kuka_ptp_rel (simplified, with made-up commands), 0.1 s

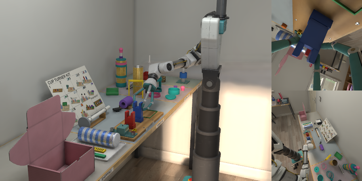R joints 26 44 -68 125 59 -40 -112, 376 96 103, 6 81 -58, -100 9 3, 41, tips 0 -49 200, 14 8 200, -13 8 201. Torso joints 481. Base. Camera -274 2149 869, 30 -91 -30, -95 -32 0

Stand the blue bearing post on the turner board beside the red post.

GRIP(26.3)
